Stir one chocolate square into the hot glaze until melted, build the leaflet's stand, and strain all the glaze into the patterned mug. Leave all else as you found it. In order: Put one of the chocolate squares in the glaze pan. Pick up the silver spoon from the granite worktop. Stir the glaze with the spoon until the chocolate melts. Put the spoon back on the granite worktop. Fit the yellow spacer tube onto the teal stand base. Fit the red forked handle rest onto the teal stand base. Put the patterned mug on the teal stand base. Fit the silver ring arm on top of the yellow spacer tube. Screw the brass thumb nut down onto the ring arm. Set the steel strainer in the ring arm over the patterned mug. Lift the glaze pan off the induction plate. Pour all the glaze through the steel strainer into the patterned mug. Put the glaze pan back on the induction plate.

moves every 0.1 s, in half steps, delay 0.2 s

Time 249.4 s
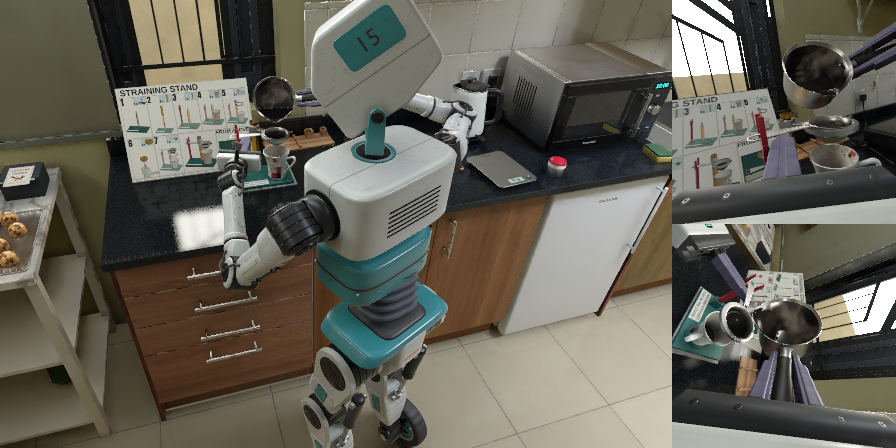C538 R473665630419536546493416553026e599663600 L433692613504498600600500496000e447715476

L500496502512500500500
L498502498502500500500
R500496500503500504500 L500500498488500500500
L502496500498500500500
L500496500514500500500
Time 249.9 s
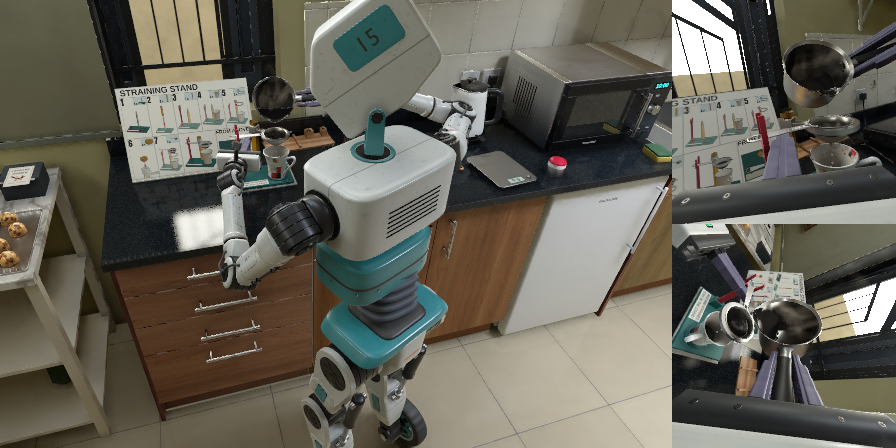C538 R473665630419536547493416553026e599663600 L433691613504501600600500496000e447715476

R500496498 L498502498508500499500
L498502498496500501500
L500498498494500501500
hold
hold
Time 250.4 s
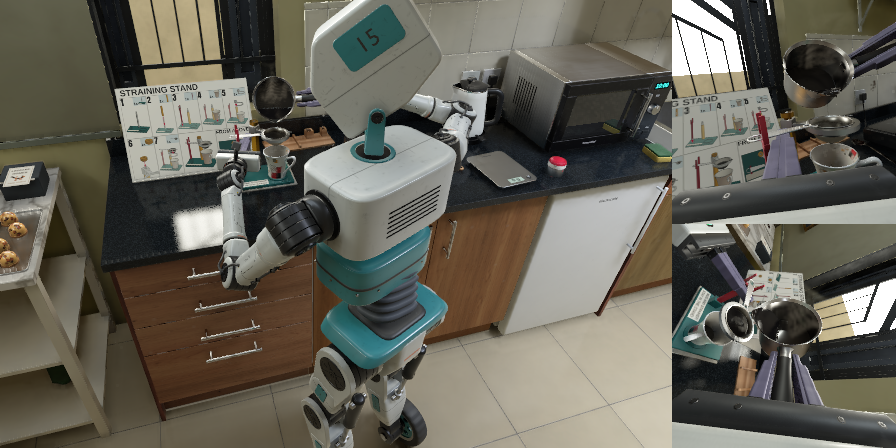C538 R473665630419536547493415553026e600663600 L433691613504499600600500496000e446715476

hold
L502500500
L502498500502500500500
L502498500508500499500
L502498500504500499500
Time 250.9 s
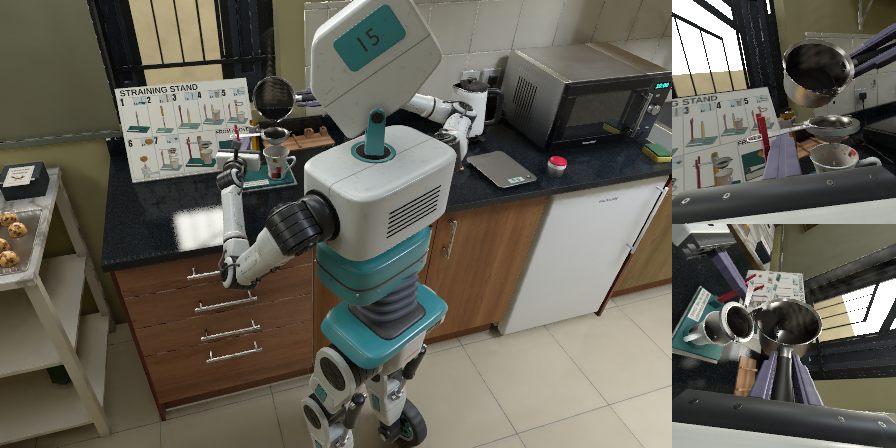C538 R473665630419536547493415553026e600663600 L433691613504499600600500496000e447715476

L500502498490500501500
L500500498488500502500
L502496500506500499500
L500496500
L498504498494500501500
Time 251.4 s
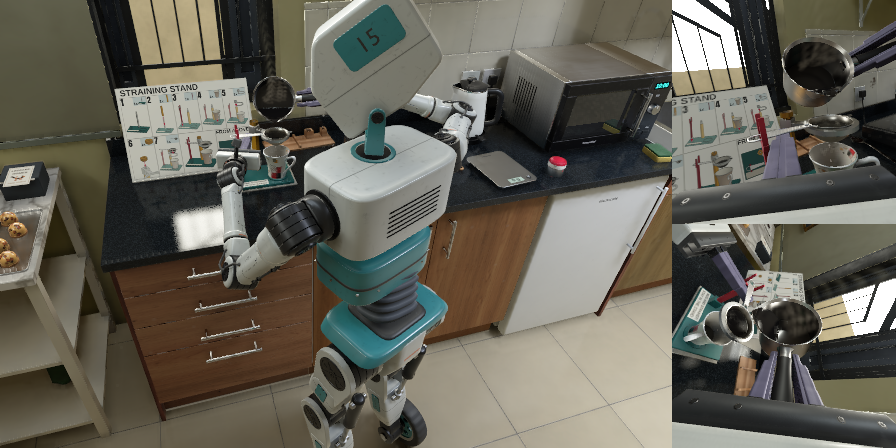C538 R473664630419536547493415553026e600663600 L433691613505501600600500495000e447715477

L500500498490500501500
L502496500506500499500
hold
L498502498494500501500
L500500498490500501500
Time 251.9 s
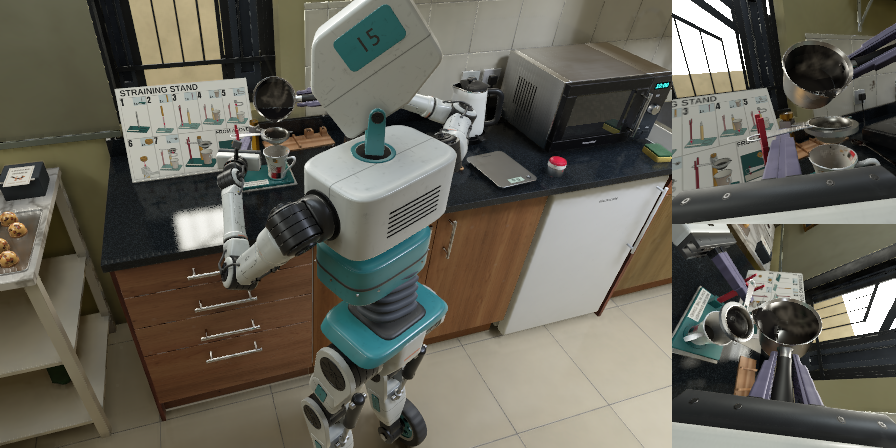C538 R473665630419536547493415553026e600663600 L433691613505498600600500495000e446715476

L502496500506500499500
hold
L498502498494498501500
L500500498
L502496502506500499500
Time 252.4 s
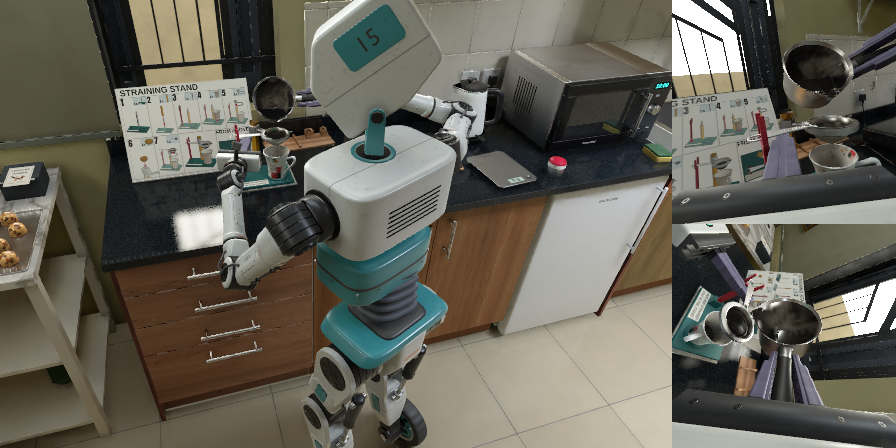C538 R473665630419536547493415553026e600663600 L433691613505499600600500495000e446715476

L500498500510500499500
L498502498494500501500
hold
L502496500506500501500
L500500500510500499500
